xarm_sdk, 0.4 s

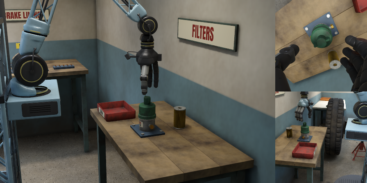R 571 -22 220, 0 0 -100, 45 89 0, 105, tips 0 -65 176, 30 63 178, 0 63 178, -30 63 178. Camera 138 -1504 616, 24 93 -26, 97 -25 0
arm.set_servo_cartesian([570.7, -22.4, 220.4, -179.8, 0.0, 153.4])
arm.set_gripper_position(583)
arm.move_thumb(0.0, -64.8, 175.6)
arm.move_index(30.3, 63.0, 178.1)
arm.move_middle(0.0, 63.0, 178.1)
arm.move_ring(-30.3, 63.0, 178.1)

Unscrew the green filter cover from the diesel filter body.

arm.set_servo_cartesian([571.4, -14.1, 219.1, -180.2, -0.1, 152.8])
arm.set_gripper_position(593)
arm.move_thumb(0.0, -65.5, 175.4)
arm.move_index(30.3, 63.6, 178.0)
arm.move_middle(0.0, 63.6, 178.0)
arm.move_ring(-30.3, 63.6, 178.0)
